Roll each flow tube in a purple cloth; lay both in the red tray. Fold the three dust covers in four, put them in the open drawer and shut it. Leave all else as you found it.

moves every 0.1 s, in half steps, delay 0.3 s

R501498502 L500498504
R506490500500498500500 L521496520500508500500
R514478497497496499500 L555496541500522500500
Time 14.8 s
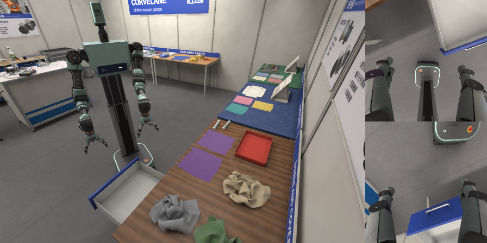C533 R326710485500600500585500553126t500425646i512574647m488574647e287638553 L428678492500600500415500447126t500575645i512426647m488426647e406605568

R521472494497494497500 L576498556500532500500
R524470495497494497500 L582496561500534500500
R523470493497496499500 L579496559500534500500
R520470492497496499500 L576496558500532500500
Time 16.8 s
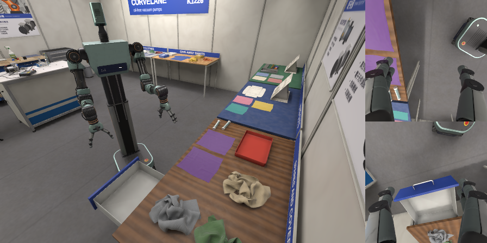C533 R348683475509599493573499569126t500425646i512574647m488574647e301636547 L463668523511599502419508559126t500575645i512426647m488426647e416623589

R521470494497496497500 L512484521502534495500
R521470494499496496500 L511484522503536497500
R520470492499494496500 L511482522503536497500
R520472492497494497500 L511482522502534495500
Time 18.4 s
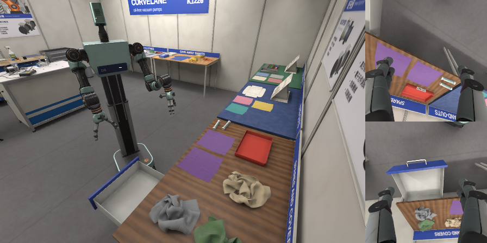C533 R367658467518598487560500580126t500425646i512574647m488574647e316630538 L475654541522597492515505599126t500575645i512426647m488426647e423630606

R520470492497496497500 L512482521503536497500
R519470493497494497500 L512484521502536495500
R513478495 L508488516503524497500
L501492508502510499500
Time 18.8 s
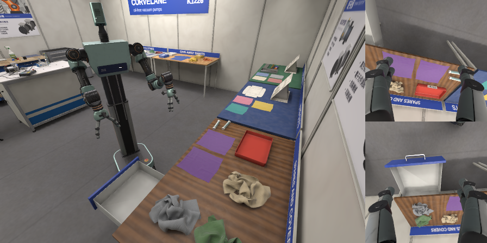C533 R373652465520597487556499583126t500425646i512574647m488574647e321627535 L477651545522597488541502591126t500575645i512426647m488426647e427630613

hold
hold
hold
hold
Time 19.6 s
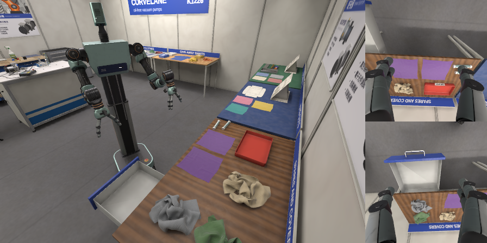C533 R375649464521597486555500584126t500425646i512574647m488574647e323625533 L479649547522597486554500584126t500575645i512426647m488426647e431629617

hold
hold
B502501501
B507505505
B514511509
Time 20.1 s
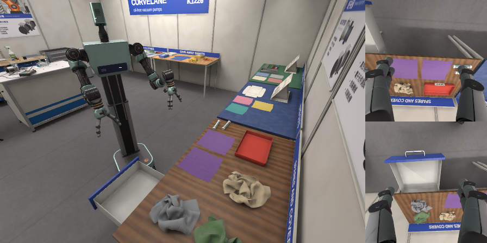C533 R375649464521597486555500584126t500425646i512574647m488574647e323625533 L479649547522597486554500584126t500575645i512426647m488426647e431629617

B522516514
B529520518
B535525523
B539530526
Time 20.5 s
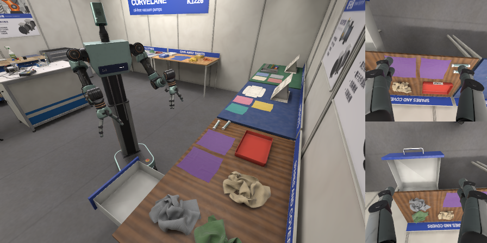C533 R381649463522597487553500585126t500425646i512574647m488574647e328625532 L484648548522597487553500585126t500575645i512426647m488426647e435629617

B544533529
B547535531
B551539534
B552540535
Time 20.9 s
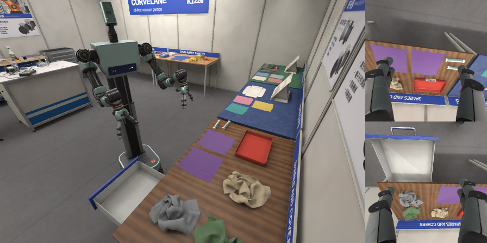C533 R412649459523597489547500588126t500425646i512574647m488574647e350625525 L508649552523597488546500589126t500575645i512426647m488426647e452629617

B554541536
B554541536
B555542536
B552539534
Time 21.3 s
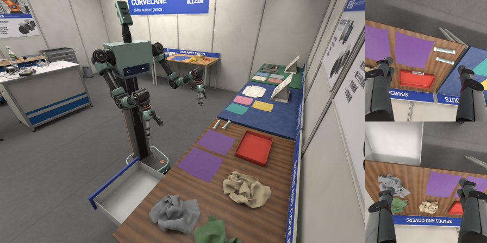C533 R455649459524597491537500593126t500425646i512574647m488574647e386625517 L540649561524597491537500593126t500575645i512426647m488426647e477629620

B551538534
B547535531
B543532528
R492496501499498498500 B539529526
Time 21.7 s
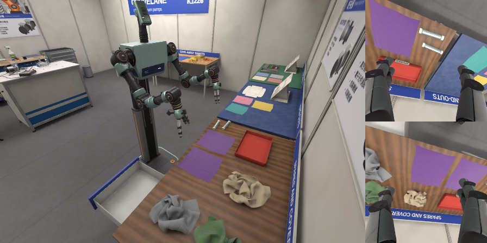C533 R500649463524597493527500596126t500425646i512574647m488574647e425625514 L574649574525597493526500597126t500575645i512426647m488426647e504629626

B532524522
B527520518
B521515513
B515511510
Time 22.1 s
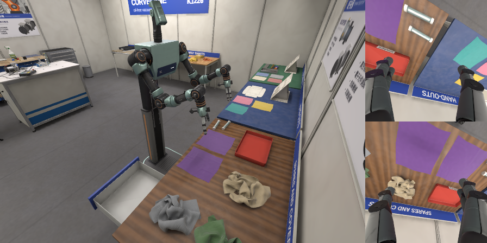C533 R534649470525597495518500598126t500425646i512574647m488574647e456625514 L598649587525597495518500598126t500575645i512426647m488426647e525629633

B507505505
hold
hold
R485506506504514500500t500505500i500495500m500495500 L486508497498492505500t500495500i500505500m500505500
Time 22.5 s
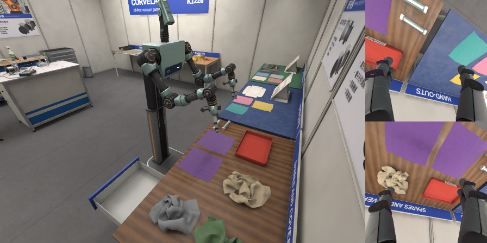C533 R549649474525597496514500599126t500425646i512574647m488574647e472625515 L609649593525597496514500599126t500575645i512426647m488426647e536629637

R484518515508528503500t500512500i500488500m500488500 L486522497495484510500t500488500i500512500m500512500
R486524518510534505500t500511500i500489500m500489500 L489528498495482510500t500488500i500512500m500512500
R486522518510534505500t500510499i500490499m500490499 L489528498495480510500t500490500i500511500m500511500
R481520518510534505500t500507499i500490499m500490499 L484528498494480511500t500493500i500511500m500511500
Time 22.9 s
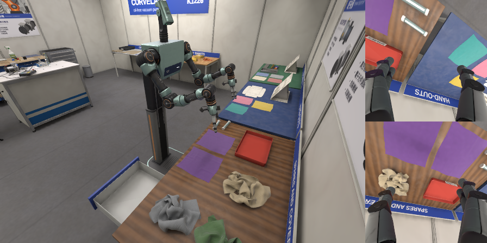C533 R547650475525597497521498598125t500428646i512570647m488570647e472626516 L606650593523597496510502599126t500572646i512429647m488429647e536629637

R479518517510534505500t500506500i500489500m500489500 L480526497494482511500t500495500i500511500m500511500
R477520518510534505500t500506500i500488500m500488500 L480524497494482513500t500495500i500511500m500511500
R479522517508534505500t500506500i500487500m500487500 L481524496494482513500t500494500i500511500m500511500
R481522516510534505500t500508500i500488500m500488500 L484526498495480510500t500492500i500510500m500510500
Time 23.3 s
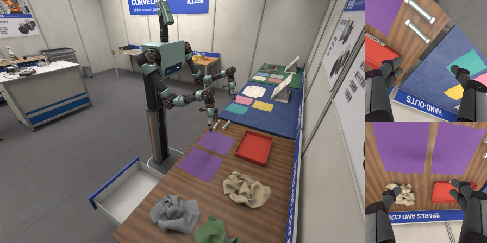C533 R544655479521598498546492589097t500441645i512556646m488556646e470628519 L604657592515599495495506600097t500559646i512445647m488445647e534630637

R483522517510534505500t500508500i500488500m500488500 L484526498495480510500t500492500i500504500m500504500
R481520516510534505500t500509500i500488500m500488500 L481526496494482511500t500491500i500503500m500503500
R481520516510532505500t500509500i500488500m500488500 L482524498494482511500t500498500i500501500m500501500
R481520516510532503500t500509500i500495500m500495500 L482524498495482510500t500497499i500507499m500507499
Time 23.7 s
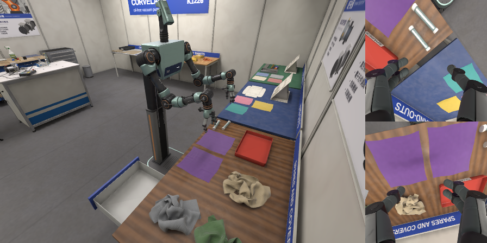C533 R540660482517599501568488573075t500449646i512541647m488541647e467630522 L600663591507599493480508598077t500551646i512457647m488457647e533630637

R479520517508534503500t500510500i500496500m500496500 L481526496495482510500t500500499i500501500m500501500
R479520517508534505500t500512500 L481526496494480511500t500496500
R481520516510532505500t500502500i500497500m500497500 L484524498494480511500
R481522516510534505500t500510498i500490498m500490498 L484526498494482513500t500497500
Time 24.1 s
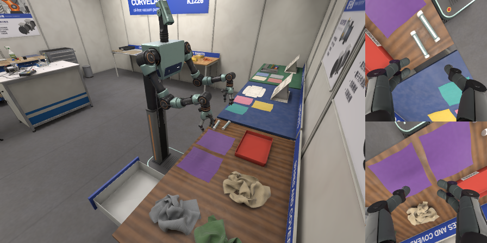C533 R536665486514599504584485552054t500460646i512530647m488530647e464632524 L597669590500599489465510593068t500546646i512461646m488461646e532631639

R481522516510534505500t500502500i500499500m500499500 L481526496494482513500
R481522516510534505500t500511498i500494499m500494499 L481526496495482510500
R481520516510534503500t500500501i500504501m500504501 L482526498495482510500
R479520517510534503500 L482526498494480511500
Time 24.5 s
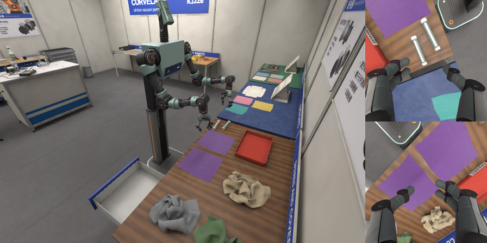C533 R531671490512599509596486524036t500470645i512524646m488524646e460634527 L593676589491598484449510586066t500542646i512459647m488459647e531632640

R479520517510532505500t500497501 L482526498494480511500
R481522516510532505500 L484524498495482510500
R481522516510534505500 L484526498495482510500
R479522517510534505500 L481526496494480511500
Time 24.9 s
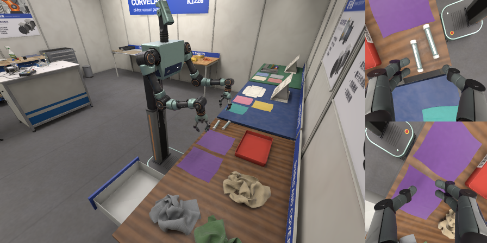C533 R528675493512598513599488501038t500471645i512527647m488527647e456635528 L589682589487597479438508578066t500542645i512459647m488459647e529632642

R481520516510534505500 L481526496494480511500
R479520517510534505500 L482526498494482511500
R481520516510534503500 L482524498495482510500
R481522516508534503500 L482526498495482510500
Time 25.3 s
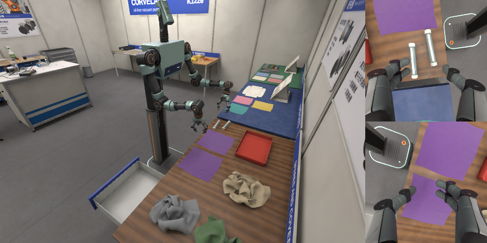C533 R524680497512598517596493474039t500471646i512528647m488528647e452637530 L586688588482595473427505568066t500542645i512459647m488459647e528633643

R481520516508530503500 L484526498495482510500
R487512511507518502500 L489514498497488508500
hold
hold
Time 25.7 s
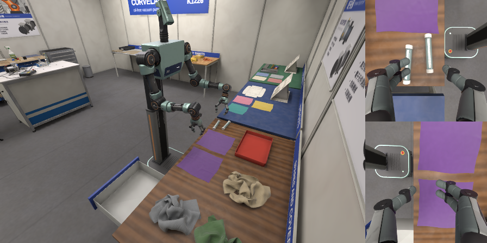C533 R520685501514597520587498450039t500471646i512528647m488528647e446638532 L582694587478592467418501557066t500542645i512459647m488459647e526633645

hold
hold
hold
R500498500 L501498502
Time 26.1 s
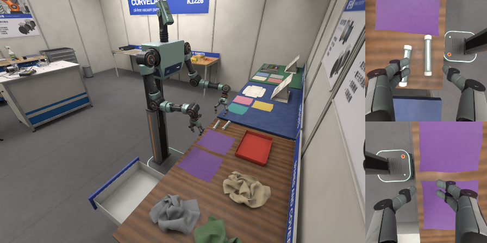C533 R519687502515596522584500446039t500471646i512528647m488528647e444638532 L582695587477591465416500554066t500542645i512459647m488459647e525633645

hold
hold
hold
L493534503499498498500t500499500i500501500m500501500
L486570508499494498500t500492499i500506499m500506499
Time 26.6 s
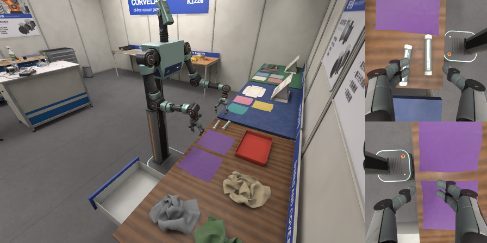C533 R520687502515596522584500446039t500471646i512528647m488528647e444638532 L582695587477591465416500554066t500542645i512459647m488459647e526633645

L484584508500492500500t500497500i500503500m500503500
L486578508500494500500t500493499i500506499m500506499
L491556505500496500500t500484497i500513498m500513498
L497532503499498498500t500496500i500503500m500503500
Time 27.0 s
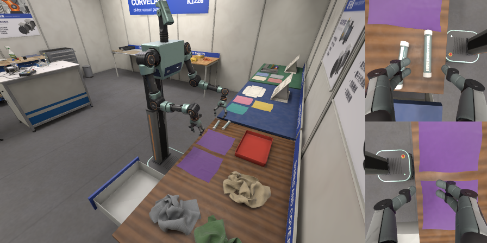C533 R520686502515596522584500446039t500471646i512528647m488528647e444638532 L581705588479591464414500551059t500538645i512462646m488462646e524634645

L498520501t500505501i500497501m500497501
L496518500t500509502
L497518499
L498518501
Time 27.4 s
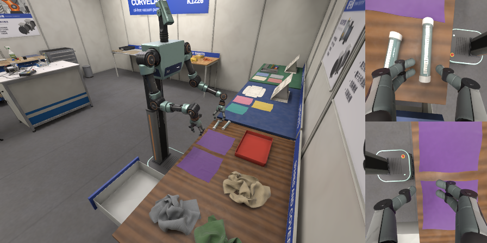C533 R520687502515596522584500446039t500471646i512528647m488528647e444638532 L579717589480591463413501549043t500530644i512469646m488469646e524634642

hold
hold
L498498501
hold
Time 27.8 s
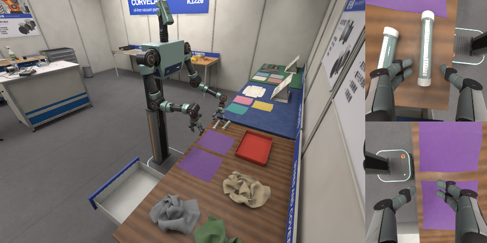C533 R520686502515596522584500446039t500471646i512528647m488528647e445638532 L579721589480591463413501549055t500537646i512464647m488464647e525634640

Lt500496500i500504500m500504500
L498500501t500495500i500505500m500505500
L498504501501498502500t500495500i500505500m500505500
Lt500495500i500505500m500505500
Lt500495500i500505500m500505500
Lt500495500i500505500m500505500
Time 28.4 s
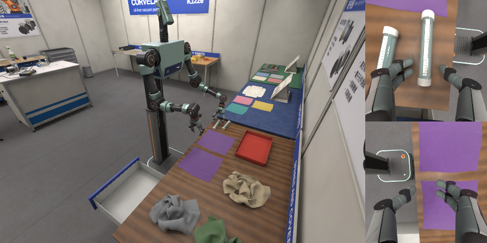C533 R520686502515596522584500446039t500471646i512528647m488528647e444638532 L579721589480591463413501549050t500534646i512467647m488467647e525634640

Lt500495500i500505500m500505500
Lt500495500i500505500m500505500
Lt500495500i500505500m500505500
Lt500495500i500505500m500505500
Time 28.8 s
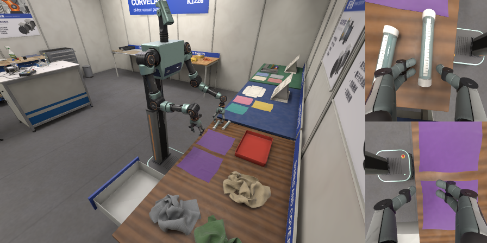C533 R520687502515596522584500446039t500471646i512528647m488528647e444638532 L579722589480591463413500549039t500528646i512473647m488471647e526634639

Lt500495500i500505500m500505500
Lt500495500i500506500m500505500
Lt500500499i500501500m500505500
Lm500506500
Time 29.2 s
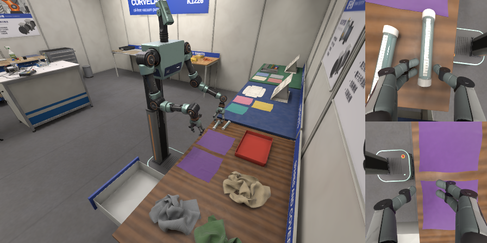C533 R520687502515596522584500446039t500471646i512528647m488528647e444638532 L579722589480591463413500549028t500522646i512478647m488475647e526634639

Lt500493498i500506498m500504499
Lt500485495i500511496m500508497
Lt500481493i500514495m500511496
L496498501m500512495
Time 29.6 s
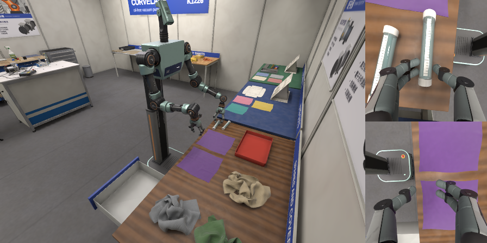C533 R520686502515596522584500446039t500471646i512528647m488528647e445638532 L579722589480591463413500549026t500522645i512479647m488479647e526634639

L497488499m500512496
L499476498t500486495i500512496m500510497
L499470496500502500500t500488496i500510497m500508498
L497470493
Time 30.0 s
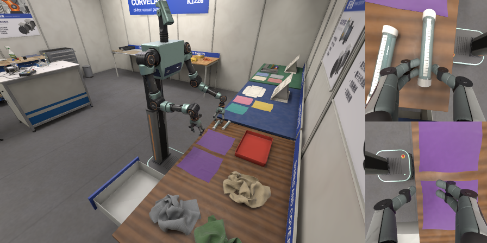C533 R520687502515596522584500446039t500471646i512528647m488528647e444638532 L579722589479591463413500549022t500519645i512481647m488479646e525634639

L491478471
L485490450t500486495i500511496m500509497
L482494438500502500500t500485495i500512496m500510497
L480494437t500483493i500514495m500512496
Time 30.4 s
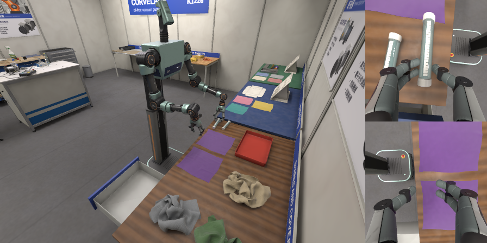C533 R520686502515596522584500446039t500471646i512528647m488528647e444638532 L579716588479591464413500549023t500519645i512480647m488479646e524634641

L480494439500502500500
L481494441
L481494441497502499500
L481494441
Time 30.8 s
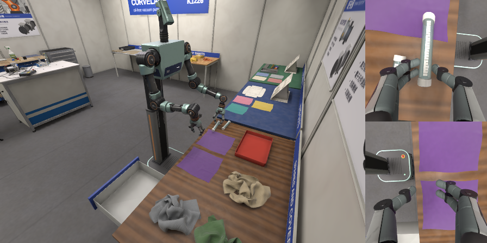C533 R520687502515596522584500446039t500471646i512528647m488528647e445638532 L575715574478591464413499550022t500519645i512480647m488479646e522635633

L485498444500502500500
L486502441
L486504441500502500500
L486502443
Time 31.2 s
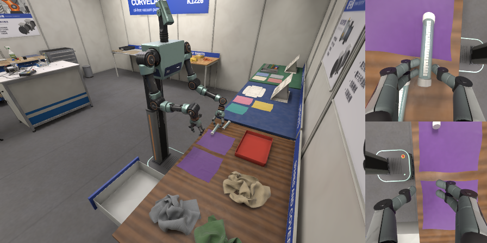C533 R520686502515596522584500446039t500471646i512528647m488528647e444638532 L571715561478591464414500551022t500519645i512480647m488479646e521635623

L488502442
L488502442500502500500
L486502443
L487502445
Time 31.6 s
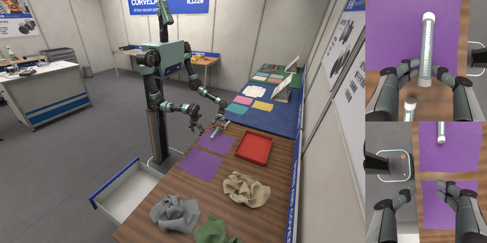C533 R520687502515596522584500446039t500471646i512528647m488528647e444638532 L569716548477591464415499552022t500519645i512480647m488479646e522632613

L491506467
L496508491
L497510503
L498510505
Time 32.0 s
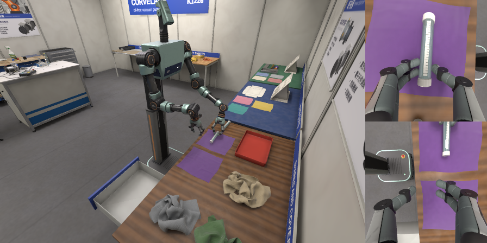C533 R520687502515596522584500446039t500471646i512528647m488528647e444638532 L566717535477591465415499553022t500519645i512480647m488479646e526626603

hold
hold
hold
hold
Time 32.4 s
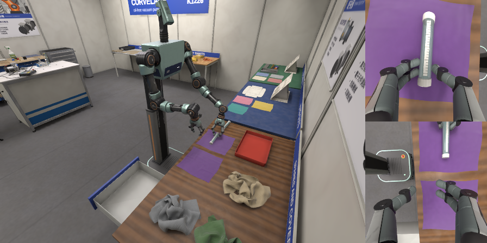C533 R519686502515596522584500446039t500471646i512528647m488528647e444638532 L566720535477591465415499553022t500519645i512480647m488479646e529624601

L498500501
L500502500
L500502500
L501502502
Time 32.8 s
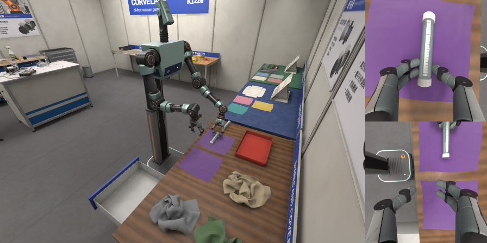C533 R519687502515596522584500446039t500471646i512528647m488528647e444638532 L566720535477591465415499553022t500519645i512481647m488479646e529623600

hold
hold
hold
hold
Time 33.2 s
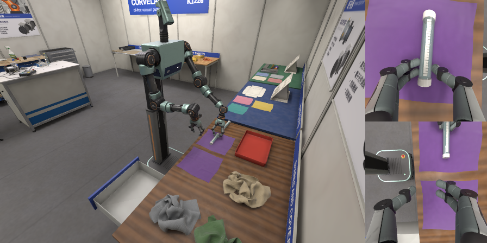C533 R520687502515596522584500446039t500471646i512528647m488528647e444638532 L567721535477591465415499553022t500519645i512481647m488479646e532621599

L496498501t500488496i500510497m500509497
Lt500496499i500504499m500503499
Lt500501500i500499500m500499500
Lt500502500i500498500m500498500
Lt500503500i500497500m500497500
Lt500504500i500496500m500496500
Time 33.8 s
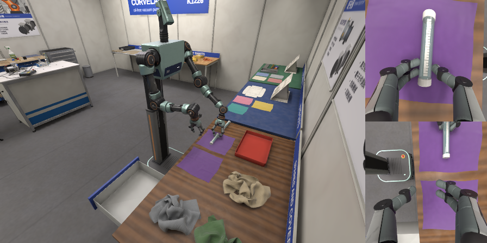C533 R519687502515596522584500446039t500471646i512528647m488528647e444638532 L567721535477591464415499553023t500520646i512480647m488479646e532621599

Lt500507500i500493500m500494500
Li500495500m500497500
Lm500498500
hold
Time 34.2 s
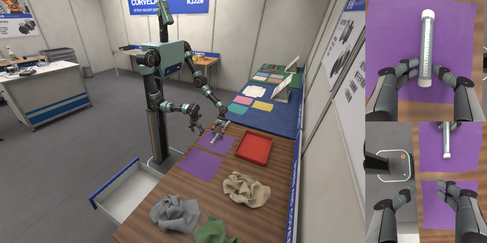C533 R519687502515596522584500446039t500471646i512528647m488528647e444638532 L567721535477591464415499553030t500523646i512477647m488476646e532621599

hold
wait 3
R506520515501502497500t500503500i500498500m500498500 L500480506t500499500i500501500m500501500
R515542526502502493500t500506499i500495499m500495499 L502464510
R517550532501502491500t500501500i500499500m500499500 L499460515
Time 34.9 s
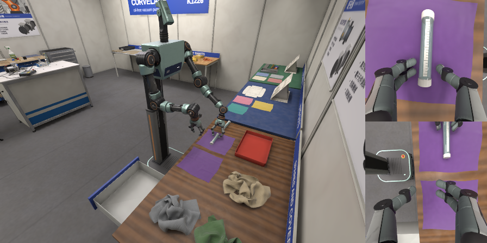C533 R519687502515596522584500446039t500471646i512528647m488528647e444638532 L567721535477591465415499553039t500529646i512472647m488472647e532621599

R518548529501502491500 L496462519499500498500m500501500
R518548529501502491500 L485478534500500496500
R518550529503502490500 L470494550501498491500
R518550529503502490500 L464502561500498489500
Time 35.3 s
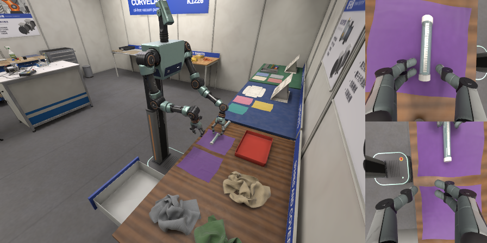C533 R522694506519596523583497445033t500475645i512525646m488525646e444638536 L567716536477591464415500553038t500528646i512473647m488473647e526627603

R515548528501502491500 L463502564500498489500
R511542522500502494500 L464502561500498489500
R506534510 L466504556500498489500
R504530505 L479514534
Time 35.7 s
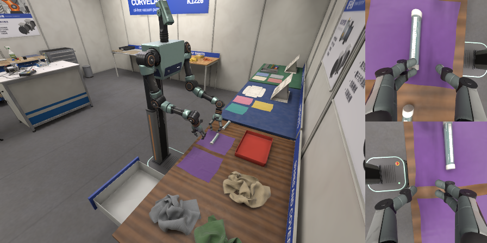C533 R527705512525594524582493444036t500473645i512526647m488526647e445638539 L562713546483592465415504552038t500528646i512473647m488473647e512635613

R501530504 L494522511
R501532504 L500526500
R504530505 L500524500
R501516504 L498512501
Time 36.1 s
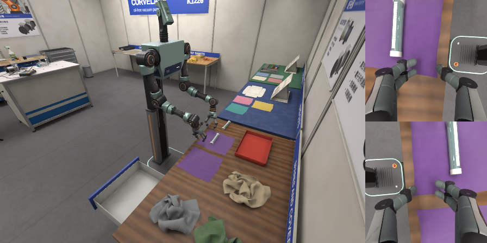C533 R529714515528593524582490443036t500473645i512526647m488526647e447638540 L556715557490593464415510551038t500528646i512473647m488473647e500638622

hold
hold
hold
R500502500 L500502500
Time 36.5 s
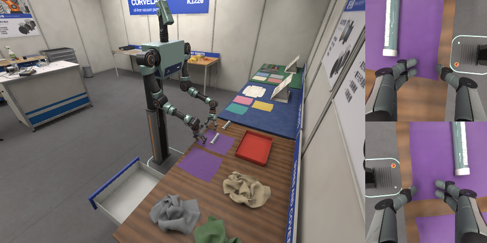C533 R530720516528593524582491443036t500473645i512526647m488526647e448638539 L556720557489593464415510551038t500528646i512473647m488473647e501638622

R502504499 L501506497
R502504499 L501506497
R500504500 L499504498
R500504500 L499504498
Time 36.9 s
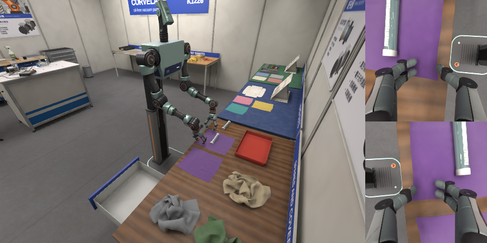C533 R530720516528593524581490443036t500473645i512526647m488526647e448638539 L556720557489593464415510551038t500528646i512473647m488473647e502638622

R500504500 L499506498
R500504500 L499506498500498500500
R500504500 L502504499
hold
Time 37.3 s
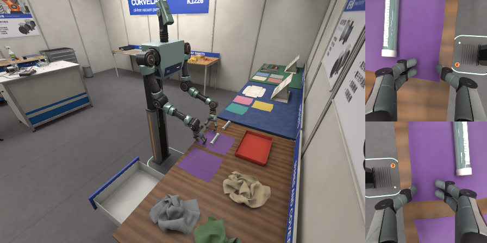C533 R530722516528593524582490443036t500473645i512526647m488526647e449637538 L556722556489593464415510551038t500528646i512473647m488473647e503638621

R502504499
L500506500t500499500
R500504500
Rt500504500i500496500m500496500 Lt500495500i500505500m500504500
